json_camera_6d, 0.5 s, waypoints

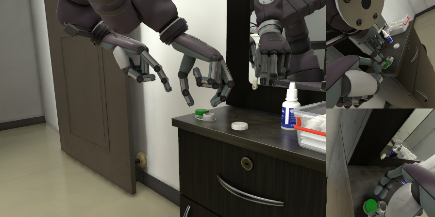R 88 -19 671, 5 97 24, 99 -2 -12, 36, tips 15 17 139, 24 67 140, 6 68 141, -9 32 70, -22 31 62. L -59 -39 711, 22 96 17, -96 18 21, 0, tips 35 -88 105, 29 -117 140, 5 -31 67, -9 -29 61, -21 -31 56. Camera 789, -4 -98 -21
{"right": {"position": [0.088, -0.019, 0.671], "rotation": [0.106, -0.246, 0.963, 0.993, -0.024, -0.116], "gripper": 0.036, "thumb": [0.015, 0.017, 0.139], "index": [0.024, 0.067, 0.140], "middle": [0.006, 0.068, 0.141], "ring": [-0.009, 0.032, 0.070], "little": [-0.022, 0.031, 0.062]}, "left": {"position": [-0.059, -0.039, 0.711], "rotation": [-0.174, 0.214, -0.961, -0.960, 0.182, 0.214], "gripper": 0.000, "thumb": [0.035, -0.088, 0.105], "index": [0.029, -0.117, 0.140], "middle": [0.005, -0.031, 0.067], "ring": [-0.009, -0.029, 0.061], "little": [-0.021, -0.031, 0.056]}}

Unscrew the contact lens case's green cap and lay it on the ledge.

{"right": {"position": [0.089, -0.002, 0.676], "rotation": [0.106, -0.246, 0.964, 0.993, -0.024, -0.115], "gripper": 0.035, "thumb": [0.015, 0.016, 0.140], "index": [0.024, 0.067, 0.141], "middle": [0.006, 0.068, 0.141], "ring": [-0.009, 0.032, 0.070], "little": [-0.022, 0.032, 0.062]}, "left": {"position": [-0.059, -0.039, 0.711], "rotation": [-0.174, 0.214, -0.961, -0.960, 0.182, 0.214], "gripper": 0.000, "thumb": [0.035, -0.088, 0.105], "index": [0.029, -0.117, 0.140], "middle": [0.005, -0.031, 0.067], "ring": [-0.009, -0.029, 0.061], "little": [-0.021, -0.031, 0.056]}}
